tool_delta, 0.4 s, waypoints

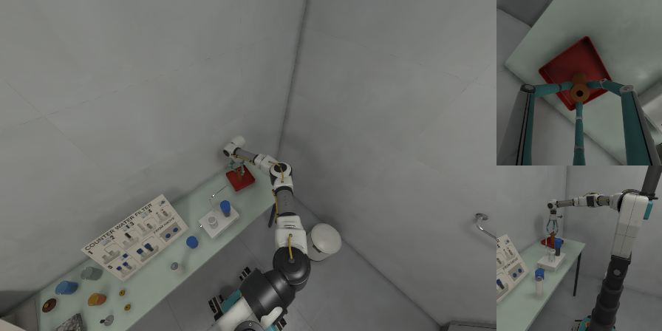R -64 1069 753, 0 100 0, -53 0 -85, 32, tips 0 -21 198, 20 11 198, -20 12 199. Base. Camera 1963, 0 80 60, 100 0 0

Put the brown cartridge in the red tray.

R500501502500500500505t500497500i502502500m499501500 B500500500
